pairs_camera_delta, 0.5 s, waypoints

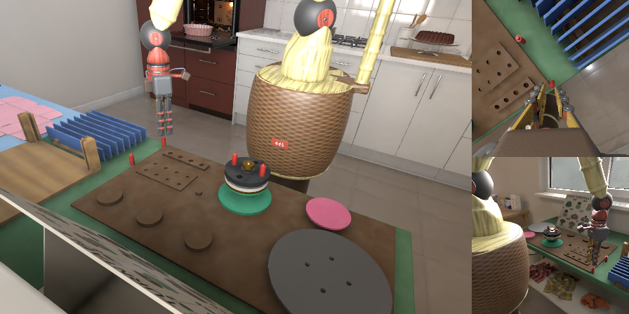R -237 -98 891, -6 85 53, -47 -49 74, 21. Camera 483, 7 -85 -53

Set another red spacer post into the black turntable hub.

position x=-6 y=+5 z=+9 rotation rx=+0.3 ry=-1.0 rz=+0.1
